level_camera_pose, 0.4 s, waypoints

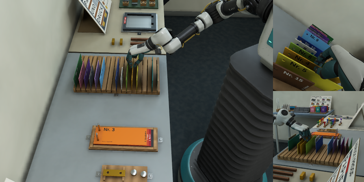R -19 957 1062, -23 97 -8, -97 -22 4, 0, tips 15 41 124, 24 54 125, 7 54 125, -10 40 63, -21 39 57. Base. Camera 1853, 0 74 68, 100 0 0
R495739516477597492403478504000t500500500i500500500m500500500r500500500l500500500 B500500500

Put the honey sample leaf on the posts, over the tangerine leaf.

R495729514477597492403478504000t502518493i498490496m499493496r500500495l500501497
